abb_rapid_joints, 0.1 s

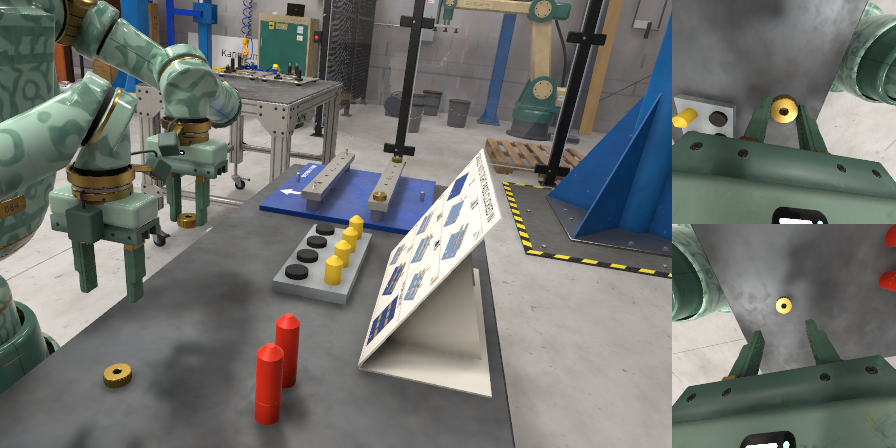R joints 61 31 -64 116 112 -135 34, 410 -117 142, 0 0 -100, 100 0 0, 54. L joints 67 25 -67 114 118 -138 42, 409 79 167, 0 0 -100, -100 1 0, 33. Torso joints 289. Base. Camera 773 -588 464, -17 91 -37, 97 22 9
T_ROB_R: MoveAbsJ [60.8,30.8,-64.2,116.3,112.0,-135.2,34.3], vmax, fine, tool0;
T_ROB_R: g_MoveTo 53.8;
T_ROB_L: MoveAbsJ [66.6,24.6,-67.2,114.4,117.7,-138.3,42.0], vmax, fine, tool0;
T_ROB_L: g_MoveTo 33.1;
Set_torso [288.8];
Set_base [0.0,0.0,0.0];

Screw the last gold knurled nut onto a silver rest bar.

T_ROB_R: MoveAbsJ [52.5,29.4,-61.2,113.1,102.2,-133.0,27.2], vmax, fine, tool0;
T_ROB_L: g_MoveTo 23.0;
